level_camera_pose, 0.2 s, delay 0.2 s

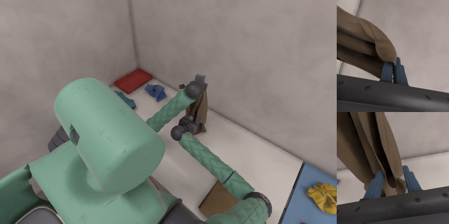R 175 894 774, 58 29 76, 80 0 -60, 42. L 192 660 855, 33 43 84, 15 -91 40, 4. Base. Camera 1124, 0 73 68, 100 0 0
R544724444558529576580500440042 L548665464533543584515409540004 B500500500

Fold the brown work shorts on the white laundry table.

R545724445558529576580500440042 L548665464533542584515409539002
